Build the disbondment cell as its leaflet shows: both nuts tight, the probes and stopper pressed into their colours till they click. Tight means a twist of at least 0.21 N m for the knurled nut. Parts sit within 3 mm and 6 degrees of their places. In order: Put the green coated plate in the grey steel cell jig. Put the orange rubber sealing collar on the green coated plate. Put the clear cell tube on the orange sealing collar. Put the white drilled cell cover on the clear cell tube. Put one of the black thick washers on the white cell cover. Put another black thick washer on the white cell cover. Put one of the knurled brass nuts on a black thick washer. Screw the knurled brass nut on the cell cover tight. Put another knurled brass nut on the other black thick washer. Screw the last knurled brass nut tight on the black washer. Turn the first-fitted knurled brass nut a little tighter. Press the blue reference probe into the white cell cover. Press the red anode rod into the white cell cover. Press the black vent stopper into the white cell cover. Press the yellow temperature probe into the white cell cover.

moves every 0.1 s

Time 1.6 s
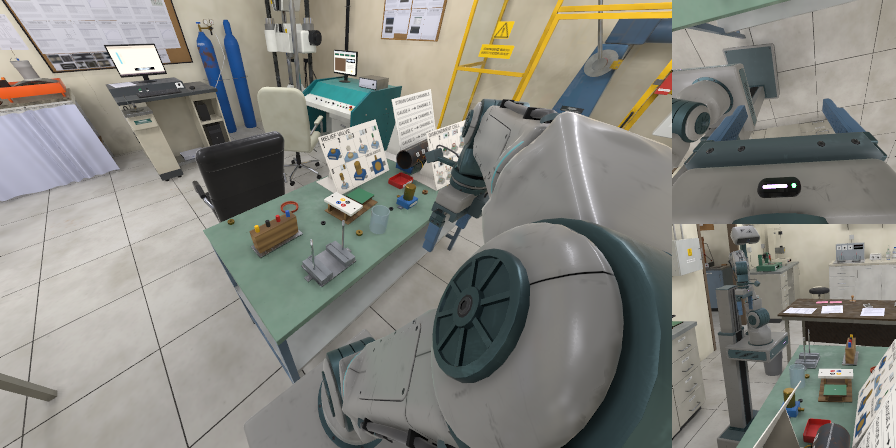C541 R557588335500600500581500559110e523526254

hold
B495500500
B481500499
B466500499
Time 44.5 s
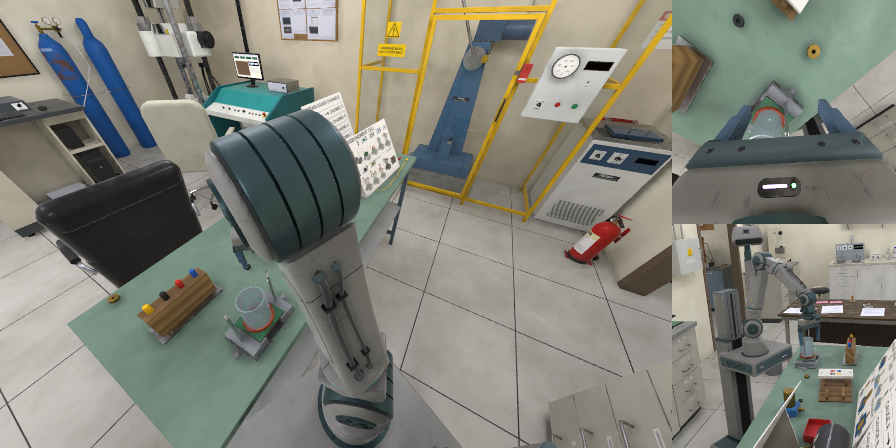C541 R446629352500600500594500535101e488525286

R498509546501480500500
R495509546501481500504
R493509545500481500500
R489509544500480499500
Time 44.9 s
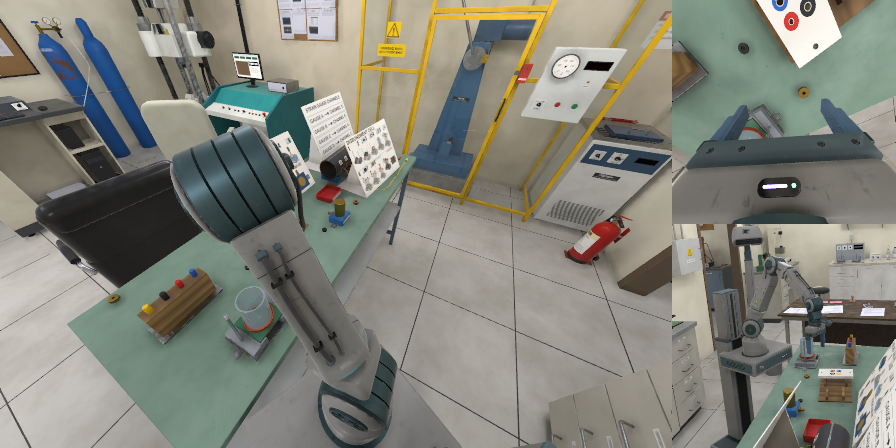C541 R444633371500600499580500560105e473532297

R486509543501480500500
R483509543501480500500
R482511542500481500500
R481514540500481500500
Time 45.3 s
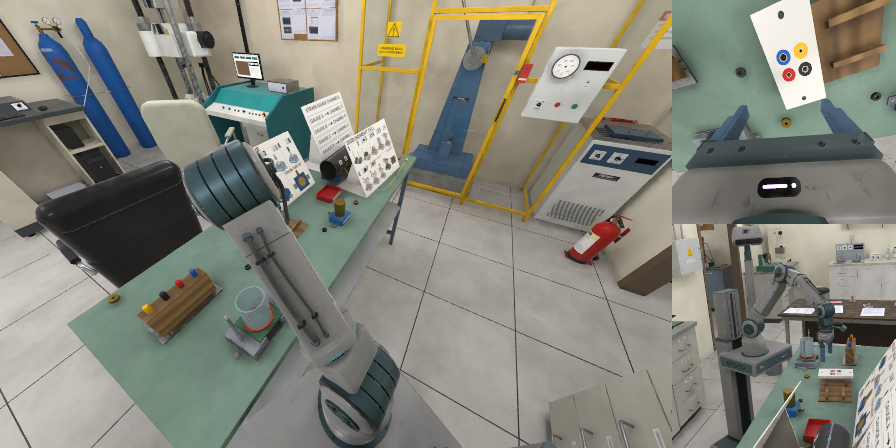C541 R436637389500600499559500580105e464541312

R484517533500483500500
R488519524501485500500e488522522
R493520514501489500500e491516514
R497518507501493500500e495510509
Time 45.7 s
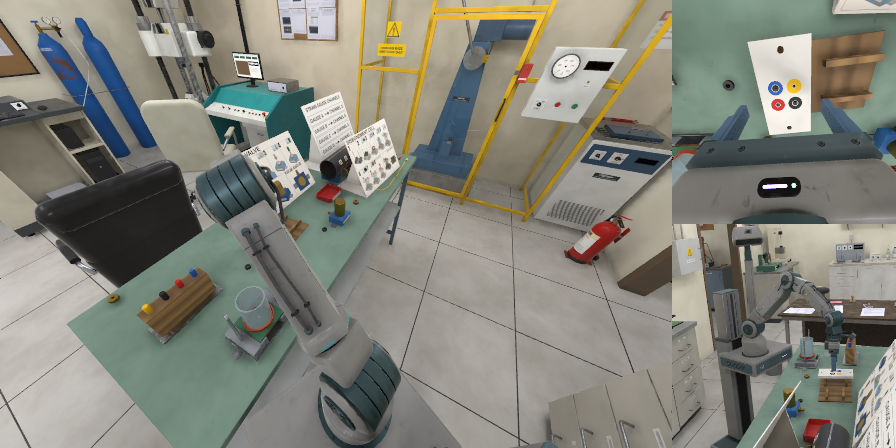C541 R432644398501600500543500590105e459551322

R500511503e498504505
R500504500500499501500e499501501
Re500499499
hold
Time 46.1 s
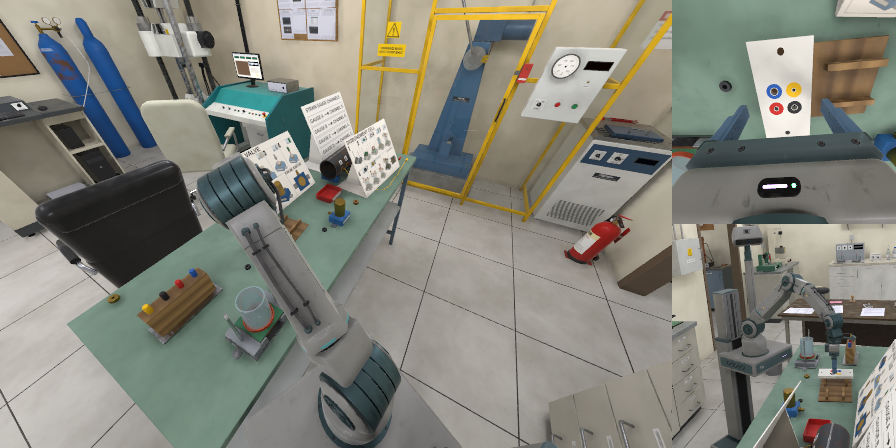C541 R432647399500600500541500591105e459552323

R500500500
R499505501
R498509501
R498512501
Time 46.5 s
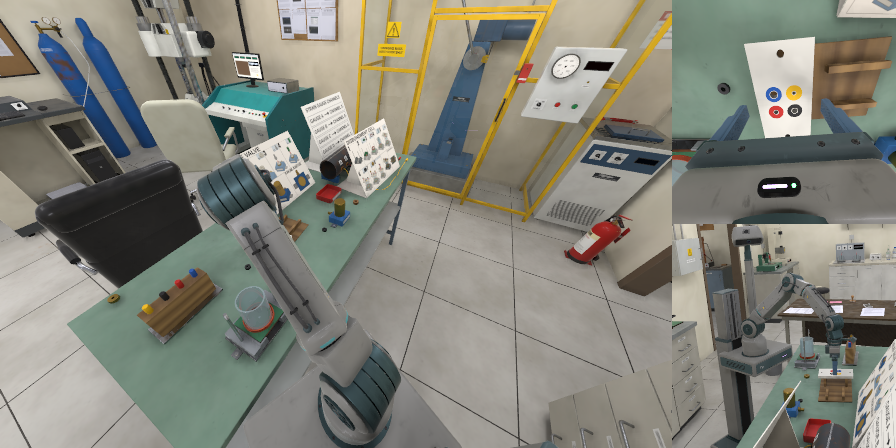C541 R432649399500600500541500591105e458553324

R498512501
R499512501
R500511501
R500508500
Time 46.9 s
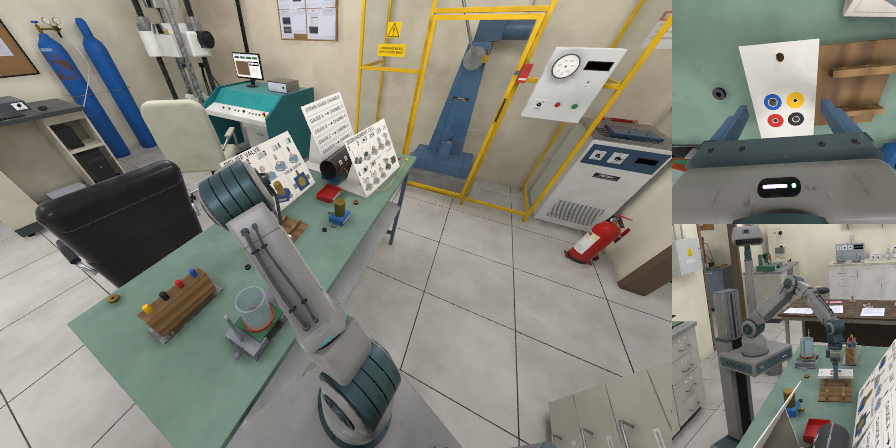C541 R431655399500600500541500591105e457555326

R500505500
R500503500
hold
hold
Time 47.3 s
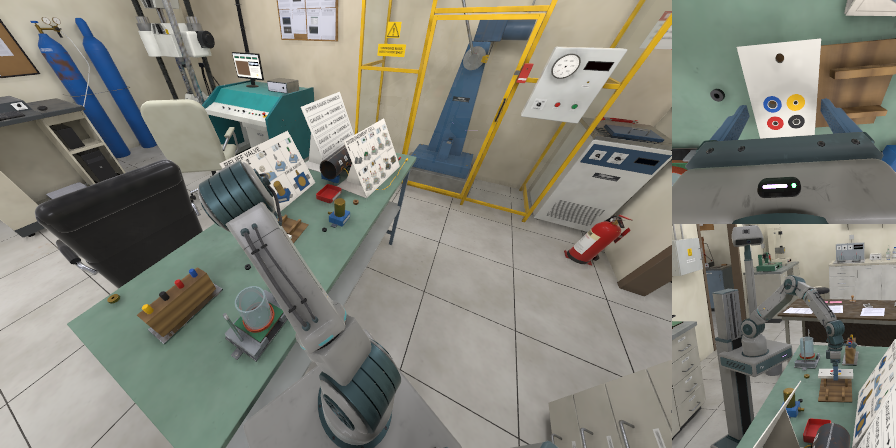C541 R431656399500600500541500591105e457556326

R501500500500500500460
R501500500500500500460
R500499500500500500460
R500500500500500500490
R500500500500500500490
R500500500500500500490
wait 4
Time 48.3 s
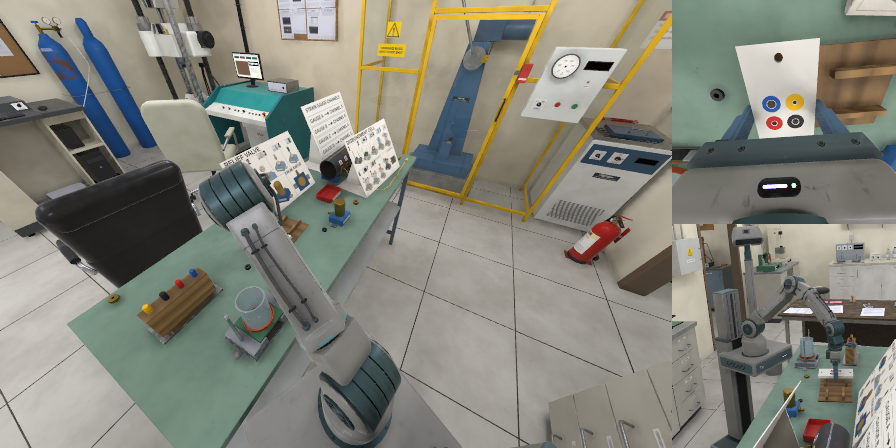C541 R431656399500600500541500591084e457556326

R500492500
R500484499500501500500
R500477496500506500500
R499474490500511500500
